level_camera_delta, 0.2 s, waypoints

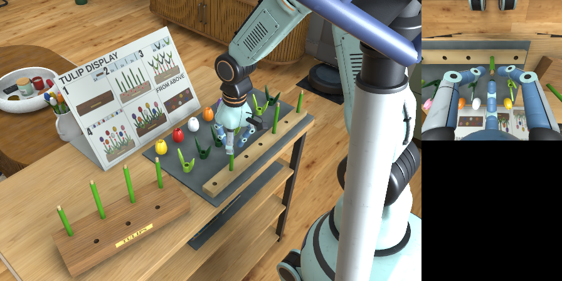R 58 704 744, 0 100 0, -95 1 -31, 26, tips 0 -21 146, 18 10 146, -18 11 147. Base. Camera 833, 0 68 73, 100 0 0

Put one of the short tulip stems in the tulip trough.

R500524499500500500501t500500500i500500500m500499499 B500500500
